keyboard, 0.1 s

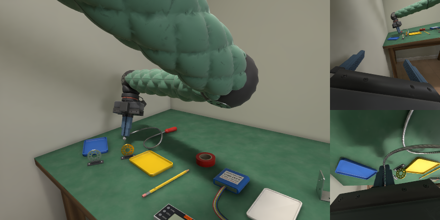R -167 318 764, -14 89 -44, 95 0 -31, 5. L -686 263 342, 57 7 82, 72 43 -54, 110. Camera 1171, -1 29 96, 100 5 0

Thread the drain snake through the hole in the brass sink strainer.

R> d2 s1 x4
